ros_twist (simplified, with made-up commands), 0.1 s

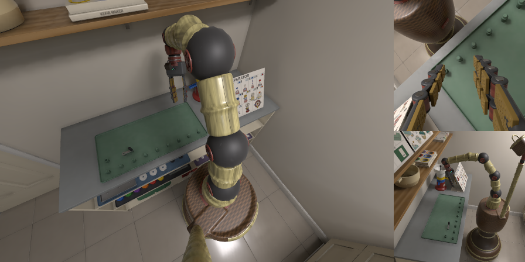R 496 -139 294, -41 26 -87, 77 61 -18, 46. Base. Camera 29 144 817, 40 -35 -85, -66 -75 0

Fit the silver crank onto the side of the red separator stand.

twist: {linear: {x: -0.032, y: 0.141, z: -0.049}, angular: {x: -0.03, y: 0.15, z: 0.71}}
gripper: {position: 0.046}
cmd_vel: {linear: {x: 0.000, y: 0.000}, angular: {z: 0.00}}
